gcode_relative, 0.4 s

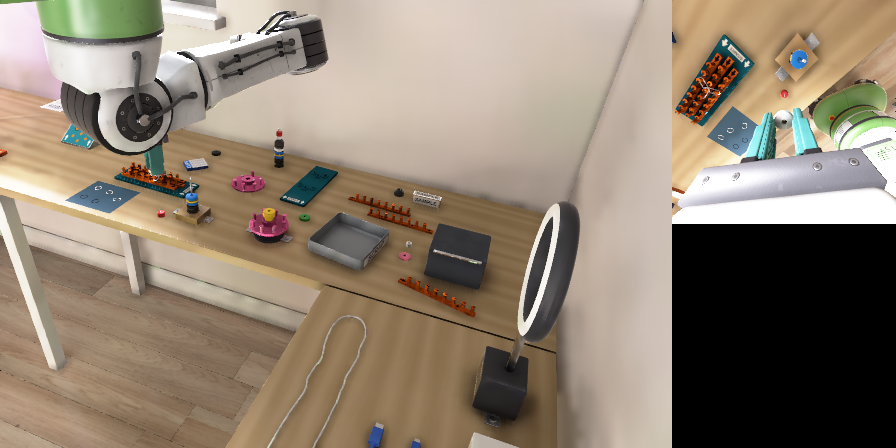R 552 317 135, 0 0 -100, -26 -97 0, 26. Base. Camera 7 -635 684, 66 51 -55, 64 -76 7

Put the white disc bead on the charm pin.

G91 G1 X43.5 Y-42.9 Z29.9 A0.0 B0.0 C0.0 S0.4
